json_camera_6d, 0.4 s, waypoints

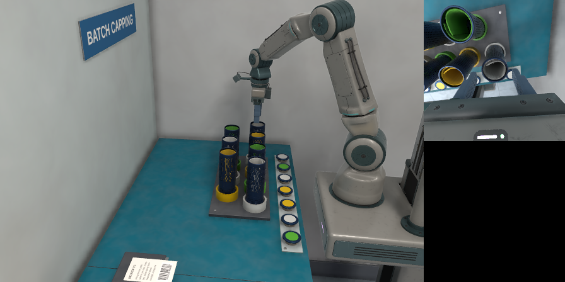R 176 -95 1451, 0 91 42, 20 -41 89, 67. Base. Camera 756, 0 -90 -43
{"arm": {"position": [0.176, -0.095, 1.451], "rotation": [-0.979, -0.089, 0.184, 0.204, -0.412, 0.888], "gripper": 0.067}, "base": [0.000, 0.000, 0.000]}

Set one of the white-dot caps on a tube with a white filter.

{"arm": {"position": [0.176, -0.098, 1.450], "rotation": [-0.979, -0.088, 0.184, 0.204, -0.412, 0.888], "gripper": 0.067}, "base": [-0.001, 0.000, 0.000]}
